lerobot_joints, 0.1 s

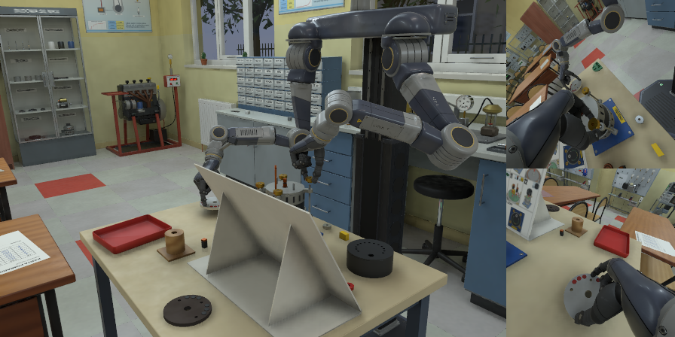R joints -7 10 35 84 34 -75 -35, 473 -225 866, -7 38 -92, 98 18 0, 54, tips 15 1 125, 16 93 126, 7 45 63, -10 43 56, -22 41 51. L joints 65 46 -84 110 78 -85 -52, 363 126 1005, 1 0 -100, 0 100 0, 10, tips 15 -28 124, 15 -61 125, 7 -45 63, -10 -42 56, -22 -42 51. Torso joints 700. Base. Camera 1138 953 1360, -55 -79 -28, -81 58 -3
{"right_j1.pos": -6.9, "right_j2.pos": 9.8, "right_j3.pos": 35.3, "right_j4.pos": 84.0, "right_j5.pos": 34.0, "right_j6.pos": -75.4, "right_j7.pos": -35.2, "right_grip.pos": 56, "right_thumb_x.pos": 14.7, "right_thumb_y.pos": 0.5, "right_thumb_z.pos": 125.1, "right_index_x.pos": 15.6, "right_index_y.pos": 93.3, "right_index_z.pos": 126.1, "right_middle_x.pos": 6.6, "right_middle_y.pos": 45.0, "right_middle_z.pos": 63.0, "right_ring_x.pos": -10.4, "right_ring_y.pos": 43.3, "right_ring_z.pos": 56.2, "right_little_x.pos": -21.9, "right_little_y.pos": 41.4, "right_little_z.pos": 50.8, "left_j1.pos": 65.5, "left_j2.pos": 45.5, "left_j3.pos": -83.9, "left_j4.pos": 109.6, "left_j5.pos": 77.5, "left_j6.pos": -84.9, "left_j7.pos": -52.1, "left_grip.pos": 11, "left_thumb_x.pos": 15.2, "left_thumb_y.pos": -27.9, "left_thumb_z.pos": 124.1, "left_index_x.pos": 15.4, "left_index_y.pos": -61.3, "left_index_z.pos": 125.0, "left_middle_x.pos": 6.8, "left_middle_y.pos": -45.0, "left_middle_z.pos": 62.8, "left_ring_x.pos": -10.0, "left_ring_y.pos": -42.3, "left_ring_z.pos": 56.0, "left_little_x.pos": -22.0, "left_little_y.pos": -42.3, "left_little_z.pos": 51.0, "t1.pos": 699.5, "forward.pos": 0.0, "left.pos": 0.0, "turn_left.pos": 0.0}

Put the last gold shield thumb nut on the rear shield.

{"right_j1.pos": -6.8, "right_j2.pos": 9.8, "right_j3.pos": 35.3, "right_j4.pos": 84.1, "right_j5.pos": 34.0, "right_j6.pos": -75.5, "right_j7.pos": -35.2, "right_grip.pos": 40, "right_thumb_x.pos": 15.9, "right_thumb_y.pos": 27.8, "right_thumb_z.pos": 124.2, "right_index_x.pos": 16.7, "right_index_y.pos": 65.3, "right_index_z.pos": 125.1, "right_middle_x.pos": 6.6, "right_middle_y.pos": 45.0, "right_middle_z.pos": 62.9, "right_ring_x.pos": -10.8, "right_ring_y.pos": 42.6, "right_ring_z.pos": 56.9, "right_little_x.pos": -21.5, "right_little_y.pos": 41.4, "right_little_z.pos": 50.7, "left_j1.pos": 66.3, "left_j2.pos": 44.7, "left_j3.pos": -85.2, "left_j4.pos": 110.1, "left_j5.pos": 75.7, "left_j6.pos": -84.0, "left_j7.pos": -52.7, "left_grip.pos": 0, "left_thumb_x.pos": 16.2, "left_thumb_y.pos": -38.1, "left_thumb_z.pos": 121.8, "left_index_x.pos": 17.0, "left_index_y.pos": -51.7, "left_index_z.pos": 122.0, "left_middle_x.pos": 6.8, "left_middle_y.pos": -44.5, "left_middle_z.pos": 63.4, "left_ring_x.pos": -10.4, "left_ring_y.pos": -41.8, "left_ring_z.pos": 56.7, "left_little_x.pos": -21.5, "left_little_y.pos": -41.9, "left_little_z.pos": 51.2, "t1.pos": 699.6, "forward.pos": 0.0, "left.pos": -0.2, "turn_left.pos": 0.0}
